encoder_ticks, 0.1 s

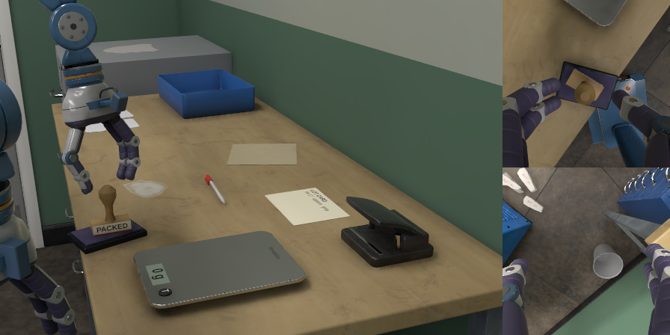R joints 121 0 67 0 -53 -90, 659 -225 92, 0 0 -100, 0 100 0, 126, tips 0 -75 146, 12 74 147, -12 74 147. L joints 153 -11 131 51 -15 33, 456 186 109, 18 -5 -98, -26 -97 0, 57, tips 0 38 146, 12 -36 146, -12 -37 147. Torso joints 748. Camera 1105 -581 460, -43 84 -33, 89 45 -3
3422,2048,2806,2048,1441,1024,126,0,-75,146,12,74,147,-12,74,147,3784,1919,3533,2626,1876,2422,57,0,38,146,12,-36,146,-12,-37,147,748

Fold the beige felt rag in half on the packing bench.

3419,2047,2800,2048,1438,1025,126,0,-75,146,12,74,147,-12,74,147,3796,1962,3486,2328,1824,2700,58,0,39,146,12,-37,146,-12,-37,147,748
